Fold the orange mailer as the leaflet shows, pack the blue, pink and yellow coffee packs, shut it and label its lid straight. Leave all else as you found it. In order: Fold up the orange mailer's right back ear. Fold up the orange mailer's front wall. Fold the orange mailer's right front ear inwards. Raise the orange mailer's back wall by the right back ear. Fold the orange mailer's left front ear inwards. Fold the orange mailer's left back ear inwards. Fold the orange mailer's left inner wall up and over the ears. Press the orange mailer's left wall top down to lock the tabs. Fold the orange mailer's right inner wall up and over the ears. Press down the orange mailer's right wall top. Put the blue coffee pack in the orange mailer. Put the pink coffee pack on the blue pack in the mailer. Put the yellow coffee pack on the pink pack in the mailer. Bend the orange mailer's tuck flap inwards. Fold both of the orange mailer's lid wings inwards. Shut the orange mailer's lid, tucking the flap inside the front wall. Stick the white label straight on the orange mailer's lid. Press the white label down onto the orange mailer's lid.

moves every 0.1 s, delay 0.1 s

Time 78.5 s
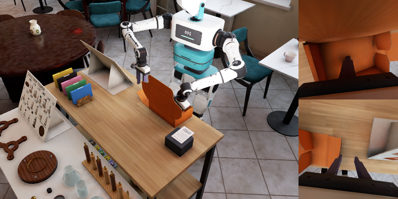C540 R489774612498600501435498576051e461698679 L540787552478594525439467572000e624694542

R515496483491500492500
R515504483490500491500
R512514486488500489500
R508520491488500489500
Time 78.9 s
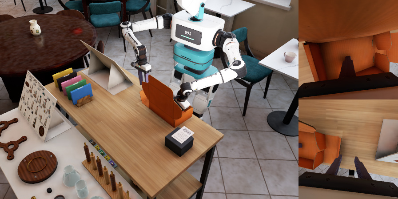C540 R495772605509599489435515575052e461700682 L540787552478594525439466572000e624694542

R504518494491500493500
R504511494495500497500
R508494490501500501500
R513478485505500504500
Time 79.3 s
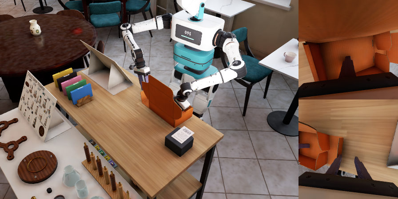C540 R497779602520595476438531572052e461706687 L540787552478594525439467572000e624694542

R518471479509499507500e508478450
R521472475512500510500e515475439
R525476471512500510500
R528482468510500509500
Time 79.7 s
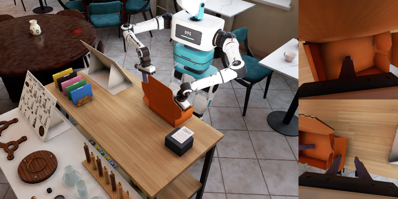C540 R504769594511599488435516574052e464699670 L540787552478594525439467572000e624694542

R529491467507500507500
R527501468504500505500
R520511476
R513519485
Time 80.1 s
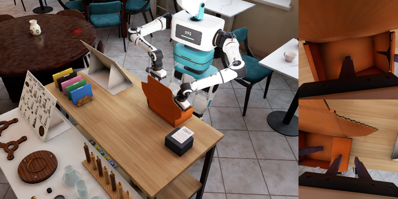C540 R516764580500600499435501576052e478695646 L540787552478594525439466572000e624694542

R505524494500499500500
R500524499501499500485e504509497
R500522500500500500500e502508499
R500520499500500500484e501509501
